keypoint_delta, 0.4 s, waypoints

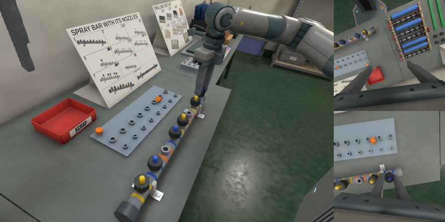R 170 372 625, 0 100 0, 70 0 72, 33. L -258 151 238, 0 100 0, -63 0 -78, 128. Base. Camera 470, 6 61 79, 99 -10 0

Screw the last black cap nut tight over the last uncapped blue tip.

R502500500494500548504501450 L501500500499499500499499500 B500500500
